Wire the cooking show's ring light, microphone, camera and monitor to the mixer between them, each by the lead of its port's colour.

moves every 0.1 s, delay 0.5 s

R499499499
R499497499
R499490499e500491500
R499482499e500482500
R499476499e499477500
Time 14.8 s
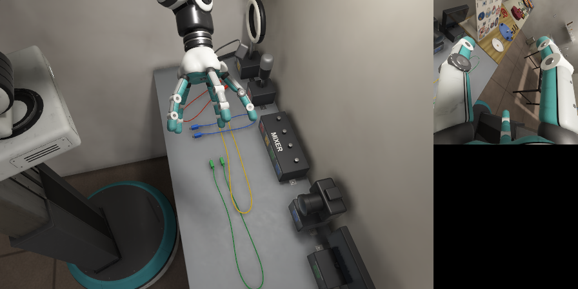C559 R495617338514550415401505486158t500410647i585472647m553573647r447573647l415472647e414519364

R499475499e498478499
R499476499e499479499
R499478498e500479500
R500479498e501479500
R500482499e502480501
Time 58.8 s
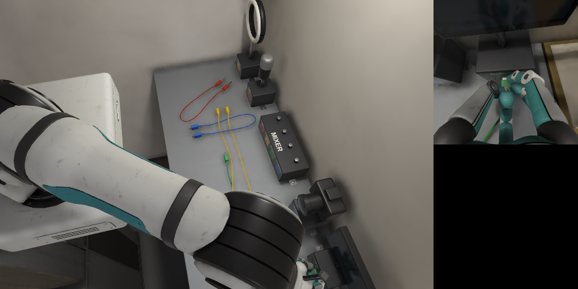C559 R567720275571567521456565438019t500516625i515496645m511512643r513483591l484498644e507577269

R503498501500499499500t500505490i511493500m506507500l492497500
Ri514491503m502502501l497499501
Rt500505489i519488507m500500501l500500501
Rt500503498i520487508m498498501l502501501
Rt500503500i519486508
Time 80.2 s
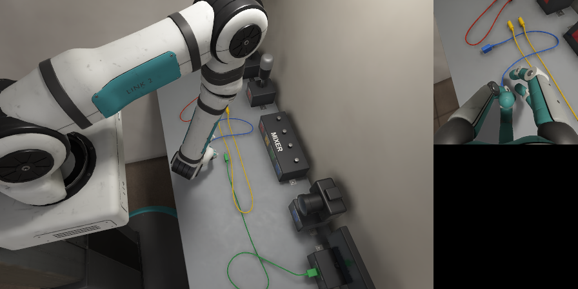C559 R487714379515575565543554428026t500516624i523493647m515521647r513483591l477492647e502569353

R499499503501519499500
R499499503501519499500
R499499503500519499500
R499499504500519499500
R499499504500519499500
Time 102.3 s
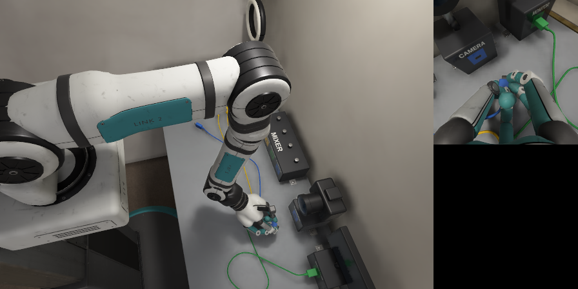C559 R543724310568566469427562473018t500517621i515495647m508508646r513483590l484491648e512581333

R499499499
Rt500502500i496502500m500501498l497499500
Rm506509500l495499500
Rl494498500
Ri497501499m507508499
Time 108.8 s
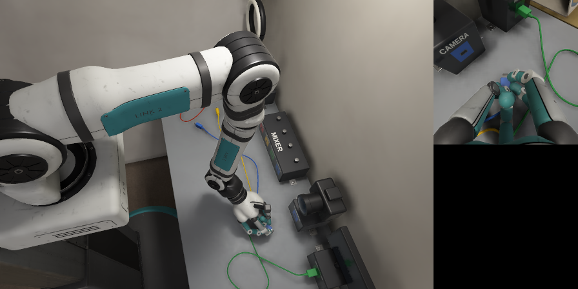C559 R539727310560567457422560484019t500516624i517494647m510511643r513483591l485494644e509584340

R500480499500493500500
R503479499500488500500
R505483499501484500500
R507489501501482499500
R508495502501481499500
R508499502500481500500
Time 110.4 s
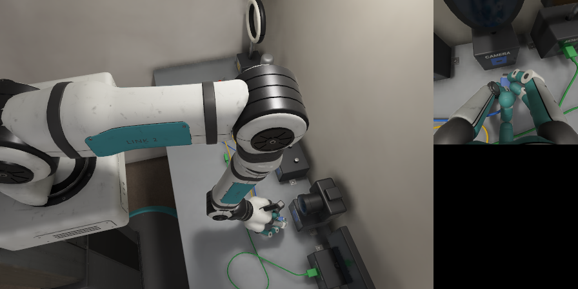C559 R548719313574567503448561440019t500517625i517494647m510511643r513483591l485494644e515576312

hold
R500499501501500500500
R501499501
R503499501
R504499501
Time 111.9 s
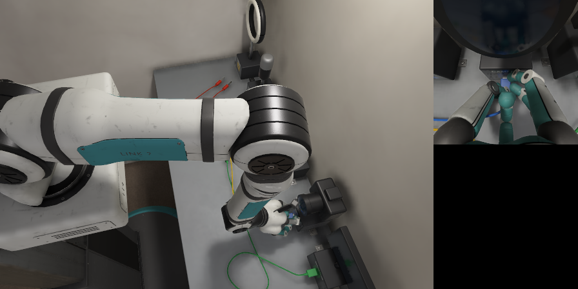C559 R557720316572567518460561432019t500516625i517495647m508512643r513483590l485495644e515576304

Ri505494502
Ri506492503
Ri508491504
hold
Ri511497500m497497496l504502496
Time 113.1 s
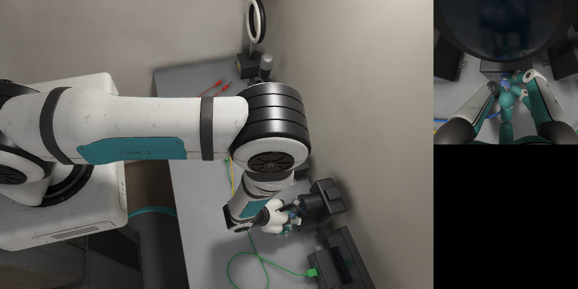C559 R558719316572567518460561432021t500516625i516497642m508516642r513483591l482495643e516576305

Ri519481507m499498500
Rt500502497i519482507m499499500
Rl501500500
Rt500503497i519484507
Ri519486507
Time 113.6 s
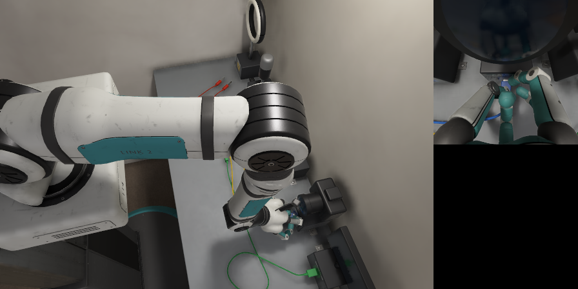C559 R558719316573567517460562432029t500516625i518496640m516525641r513483591l473493644e516576305

R507498501i520487507
R503499500i520488507
R497499499499499500500i520489507
R492500498499499501500i519491507
R489500498499499501500i515495506
R488501497499500501500i508500504
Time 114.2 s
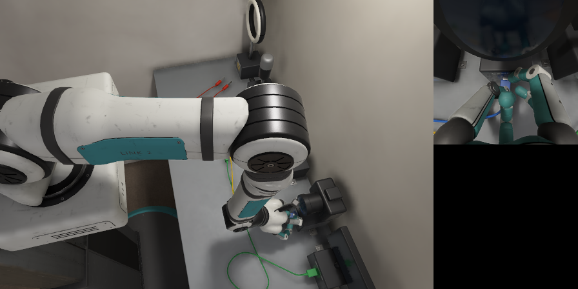C559 R557720316573567517459562432028t500516624i520493641m514523642r513483591l476493644e516576305

R487501497499500501500i499507503
R491500498i490507499m500499502l500500501
Ri489504498m500498503
Ri491500498m499496504l501499502
Rm500497503
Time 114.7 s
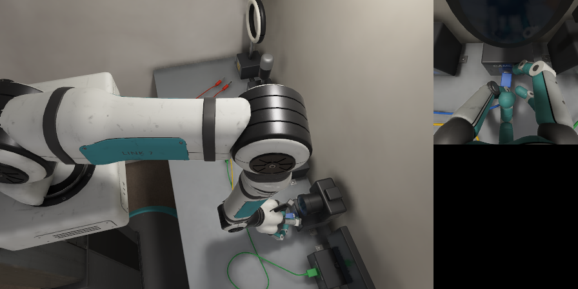C559 R553720316572568517460560431027t500516625i536486647m514523642r513483590l476493644e516576305

hold
R499501500
R499502500
hold
hold
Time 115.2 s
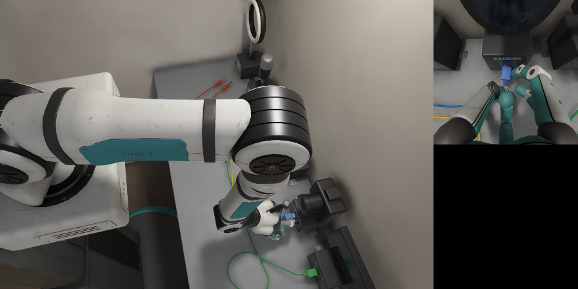C559 R551721315571568516459559431027t500517625i527492647m514522645r513483591l476493646e516576304

hold
Ri498501500m494491500l510504500
hold
Rm494491500l510503500
Rm494491499l511503499
Rm494492499l509503499
hold
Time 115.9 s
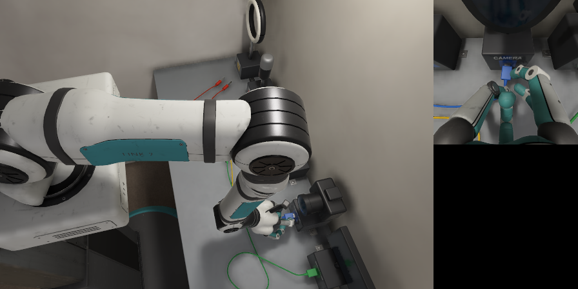C559 R551721315571568516459559431026t500516625i525492647m515520646r513483591l477492646e516577305

Rm497496498l504502498
Rm495494496l507502496
Rm493492494l510503494
Rm491490492l513504492
Rm489489491l515505490
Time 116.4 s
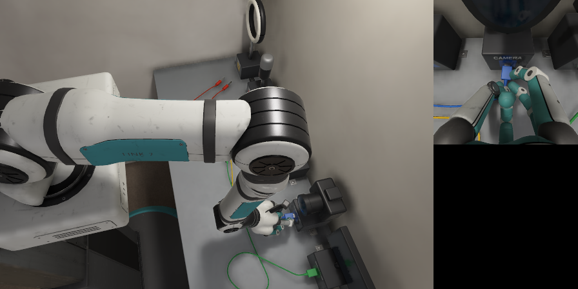C559 R551721315571568516459559431016t500516625i524493647m507509647r513483591l490497647e516577305

Rm487488489l517506489
Rm485487488l518508487
R502497499
R504495498
R507494498
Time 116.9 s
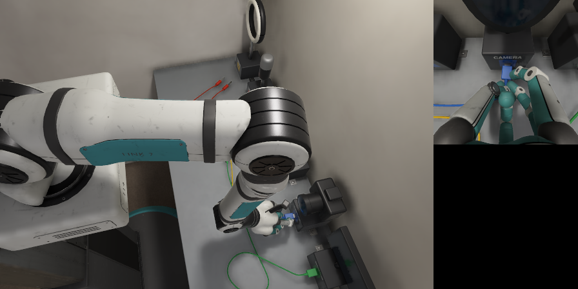C559 R551721315571568516459559431015t500517624i524493647m506507647r513483591l492497647e516577305

R510494499m497497498l504502498
R512494501m497495497l507502497
R513495502m497492495l511500495
R512497502m498486493l516498493
Rm498481490l520495490
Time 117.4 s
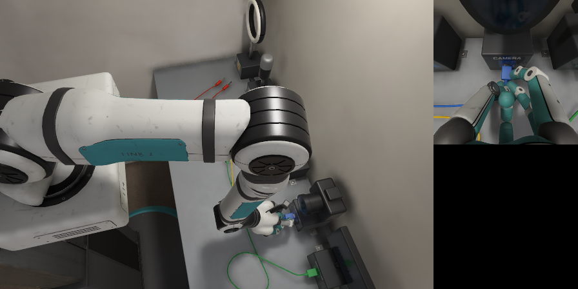C559 R551721315571569516459559431015t500517625i524493647m505507646r513483591l492497646e516576304

Rm498477487l524492487
hold
hold
R513495502
R515495503
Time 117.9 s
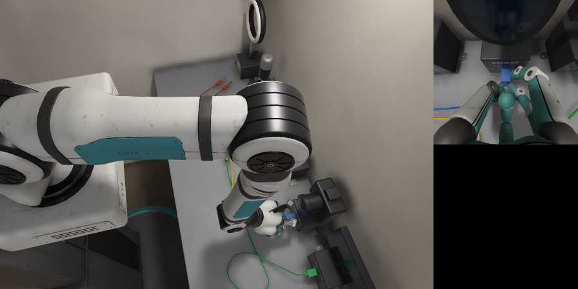C559 R552719315570570516458559431017t500516625i524493647m503511647r513483590l489501647e515574304

R518494504m495499499l501502499
R521493504m492498498l501504498
R520495504m490495497
Rt500502497m494486494l511497495
Rt500502497m500479493l517490493
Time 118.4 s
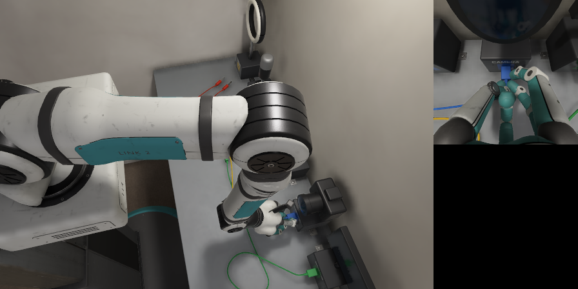C559 R552719315570570516457558431016t500517625i524493647m507506646r513483591l494496646e515574304

Rt500502496m502474489l522490490
R513499503
R509499502
R503500500
R498501499
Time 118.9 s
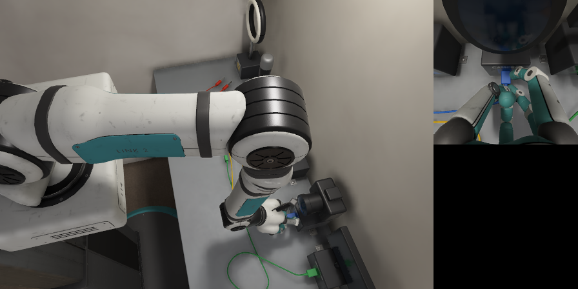C559 R554718315570570516457558431019t500517624i524493647m500515648r513483591l487504647e515573305

R495501499
R497500499t500502499m494500497l499506500
Rm489504496l494514501
Rm486509496l491515502
Rm485506495l492515500
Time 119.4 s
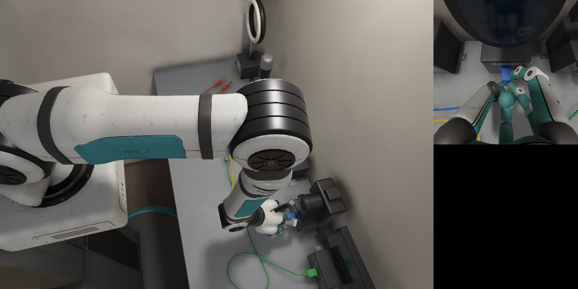C559 R553719315570570516457558431015t500517623i524493647m505508647r513483591l493497646e515574305

R496500500m493501498l494514499
Rt500502497m499498500l497512498
Rm501496500l501507497
Rm501496500l506501497
Ri498500500m508507501l489499501
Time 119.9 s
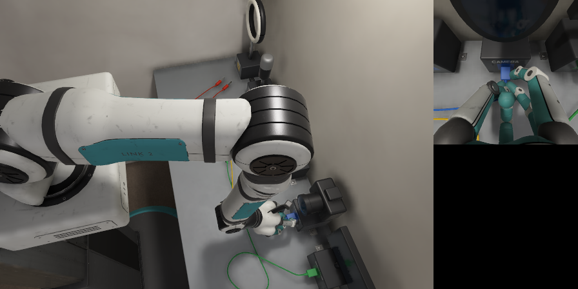C559 R552719315571568516459560431014t500516624i524493647m503507645r513483590l493499646e516575304

Rm509507501l489499501
Rl489499501
Rm507508500l491494500
Rt500502498m506509499l495493500
Rm506510499l497493500
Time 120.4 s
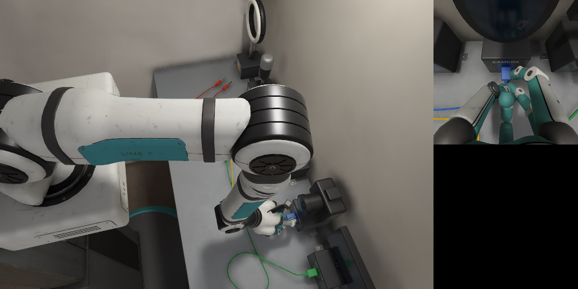C559 R552719315572568516459560431015t500517623i524493647m504508646r513483591l490502646e515575304

Rm507511501
Rm505508501
hold
Rl500499500
Rt500503497
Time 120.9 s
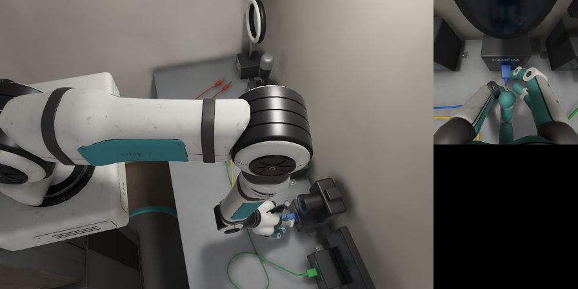C559 R551720315571568516459559431024t500516623i522493647m514517646r513483591l478497646e515576304

hold
hold
R492491497500495500500
R485482496500490500500
R481480499500486499500
R479483505500483499500
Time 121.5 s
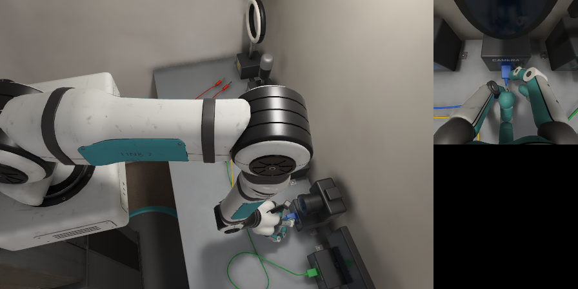C559 R551720315571568516459559431032t500516624i522493647m520528647r513483591l477493647e515576304

R480488513500481500500
R482493519501481500500
R484497522501481500500
R484499524500481500500
R484499525500481500500
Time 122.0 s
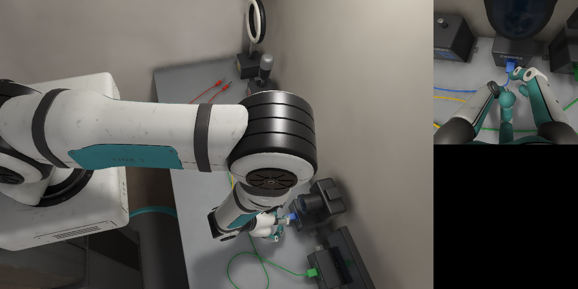C559 R545713315568568527471559425032t500516624i522493647m520528647r513483591l477493647e515570297

R484499525501481500500
R485499525501481500500
R485499525501481500500
R484499525500481500500
R484500524500481500500
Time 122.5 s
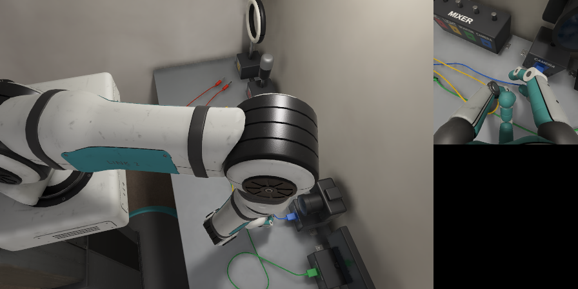C559 R535711327555568549499559419032t500516624i522493647m520528647r513483591l477493647e514567294

R485500525500481500500
R485499525501481500500
R484499525501481500500
R485499525500482501500
R485499525500482501500
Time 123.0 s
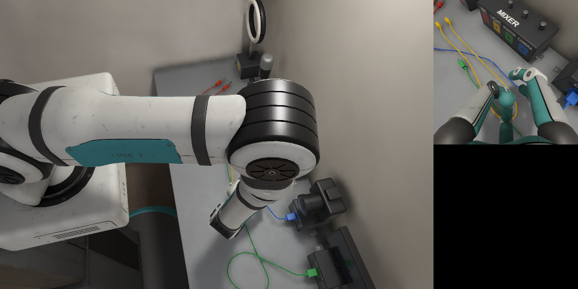C559 R527711341534568565527559424032t500516625i522493647m520528647r513483590l477493647e514567298

R485500525501481500500
R484501525501481500500
R485501526500481500500
R485501526500481500500
R485501526501481500500
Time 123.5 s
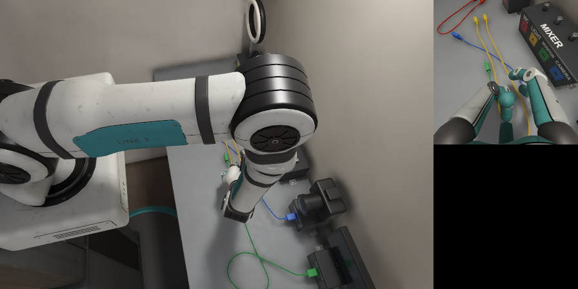C559 R518711355509568573551560438032t500516624i522493647m520528647r513483591l477493647e515567308

R485502525501482500500
R485502525500482500500
R485501525500481500500
R484501526501481500500
R484502526501481500500
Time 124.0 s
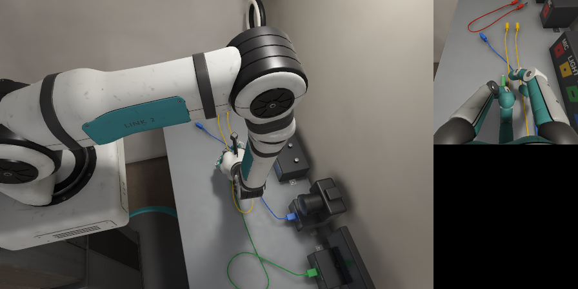C559 R510712370483567572570560460032t500516625i522493647m520528647r513483590l477493647e514568322

R485503525500482500500
R486502524500483500500
R486501522500484501500
R491500513500490501500
hold
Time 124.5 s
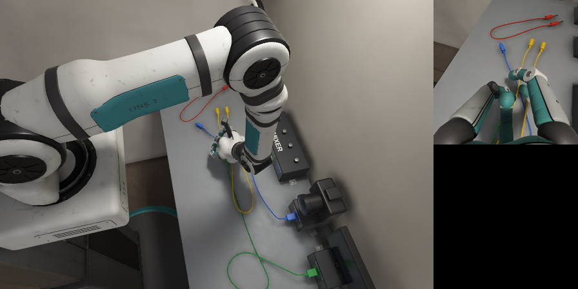C559 R501713384459567562579560487032t500516624i522493647m520528647r513483591l477493647e510571337

hold
hold
Ri490503500
hold
Ri490504499
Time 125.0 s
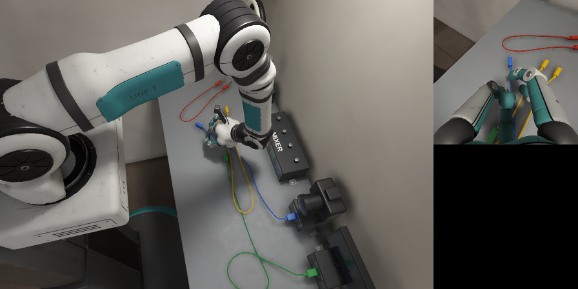C559 R495715395444567549579561507032t500516625i522493647m520528647r513483590l477493647e505575349

Ri491503499
hold
hold
hold
hold
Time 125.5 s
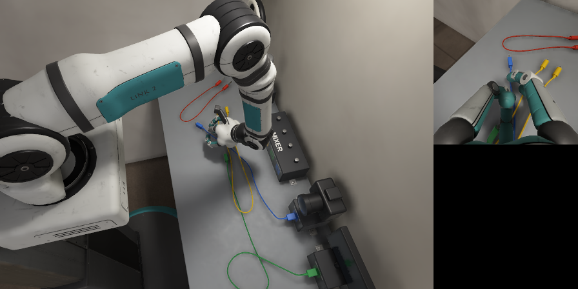C559 R495715394444567549579561507032t500516624i515495647m520528647r513483591l477493647e505575349

hold
R491501505501498499500
R481504512501495499500
R472509518500493499500
R471514520500493500500
R479518514501495500500
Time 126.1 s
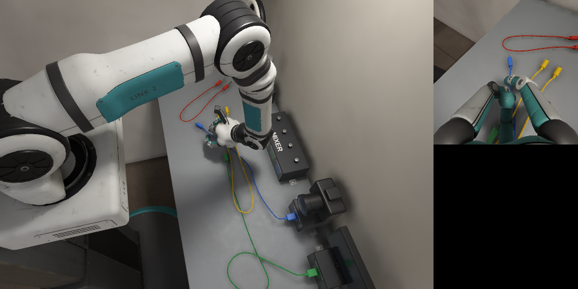C559 R495715394444567549579561507032t500516624i508497647m520528647r513483591l477493647e505575349

R489520505
R495516501
R498511500
R500504502
R503499504
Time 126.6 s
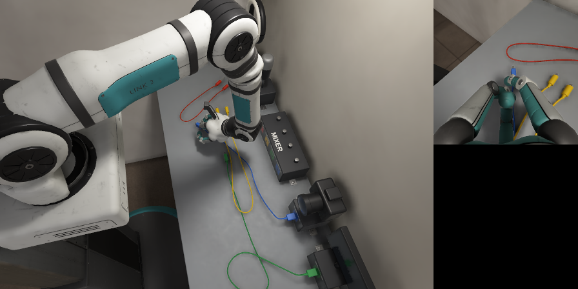C559 R485719402441567544579560515032t500516625i507497647m520528647r513483590l477493647e500578358

R504497505
R504496505
R504496506
R504497506
R504499506
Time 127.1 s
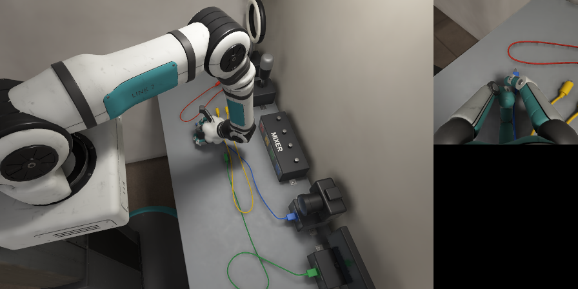C559 R482726404440567544578560516032t500516624i507497647m520528647r513483591l477493647e498586360

R503500506
R502501507
R500501507i501501500
R500502506
R500502505i502503500
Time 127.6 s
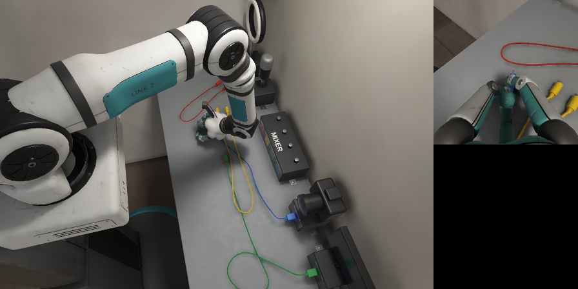C559 R485725408440567544578560516032t500516625i507497647m520528647r513483590l477493647e498586361

R499502502i503504501
Ri501501500
Ri500499500
Ri499498500m499502501
Ri503497500m496497501l501500500
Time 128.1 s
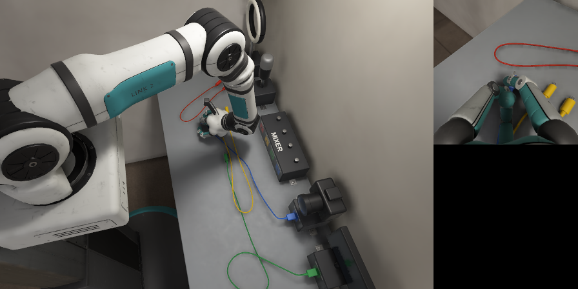C559 R486726411440567544578560516032t500516624i507496646m520528647r513483591l477493647e497588362

Rm492492502
hold
hold
Ri503501501
Ri504503501
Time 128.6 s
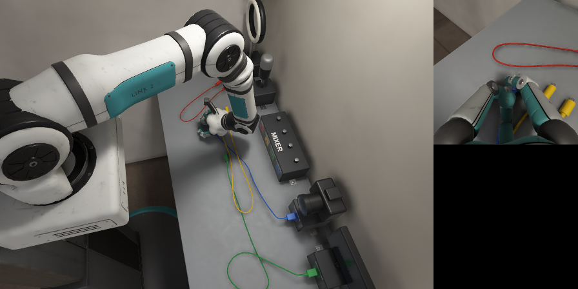C559 R486727412440567544579560516032t500516625i508498646m521527646r513483590l477493647e496589362

Ri504504501m497499499
Ri504505501
Ri502506501
Ri500506500
Ri498505500
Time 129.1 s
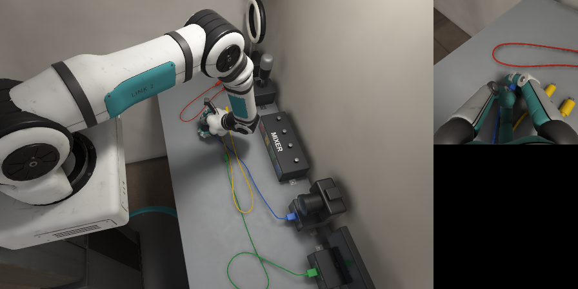C559 R486727412440567544579560516027t500516624i511495646m516521649r513483591l478493647e496589362

Ri497504498
Ri496503497
Ri492504497m501503501l499500500
Ri490504497m505508501
Ri490504498m508512501
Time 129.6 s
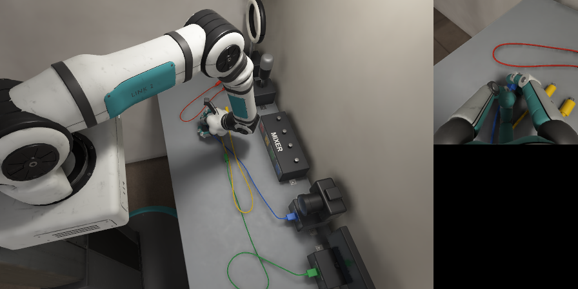C559 R486727412440567544579560517027t500516624i513497648m516521649r513483591l478493647e496589362

Ri491503498m508512500l499500500
Ri499500500m507514500
Ri505498501m505514501
Ri507497502m501512503
Rm495507503
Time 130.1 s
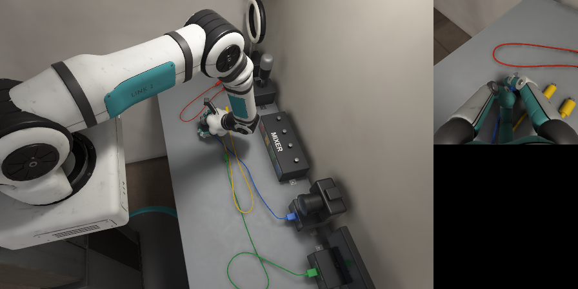C559 R486727412440567544578560517028t500516624i505499645m517523649r513483591l478493647e496589362

Rm488501502
Rm484498501
Ri501500500m483499501
Rm482499499
Rm487504499
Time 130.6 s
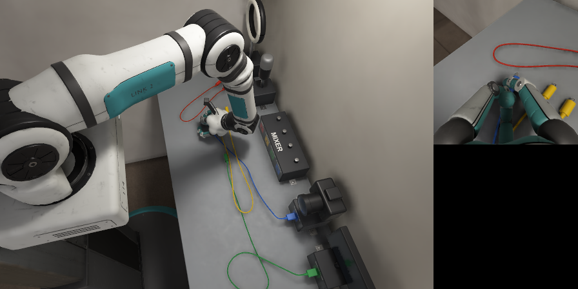C559 R486726412440567544578560517035t500516624i505499646m524530648r513483591l477493647e496589362

R498500498i502500501m492509498
R500493495i503501501m499514498
R502486491499501500500i504501502m501512498
R504482486499506500500i502501500m508507498
R505482481499511500500i499500500m510500499
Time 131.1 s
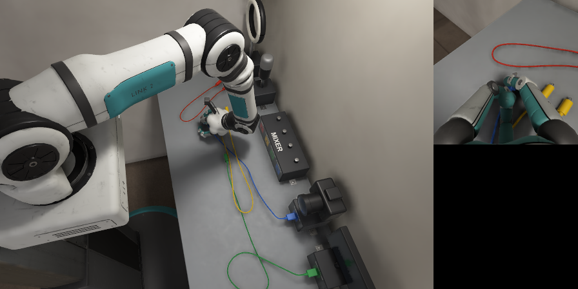C559 R487726413440567545579559517026t500516625i506497646m514521650r513483590l477493647e496589362

R505486480499514501500m507496499
R503490481500515501500
R503493482500516500500m501497500
R503493483499516500500
R503494483499515500500m500499500
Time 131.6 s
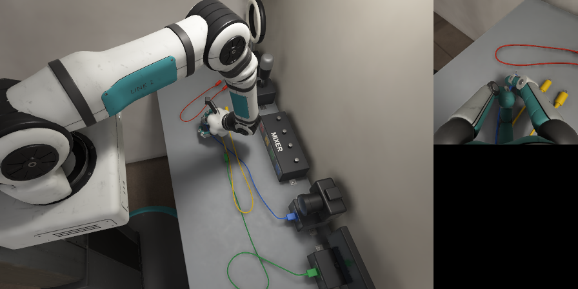C559 R488721408443567547579560511033t500516624i509498647m515532647r513483591l477493647e498583361

R502494484500514500500
R501496490500509500500
R500498496
hold
hold
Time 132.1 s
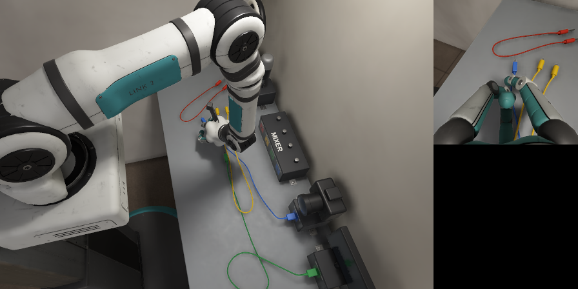C559 R490716399458567561579560487032t500516625i508498647m520528647r513483590l477493647e503574353

hold
R494501508501499500500
R489503519501498500500
R484508527501498500500
R483512529501498500500
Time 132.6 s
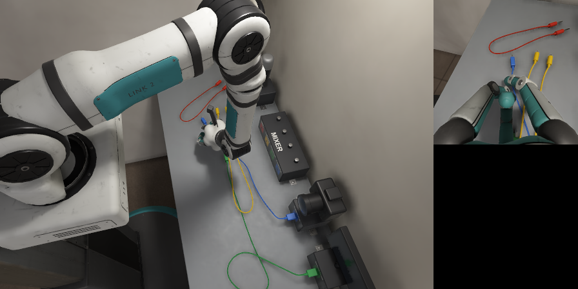C559 R491715396465568565577560479032t500516624i508498647m520528647r513483591l477493647e504571350

R487517520501498500500
R493520509
R498516502
R499510500
R502504501
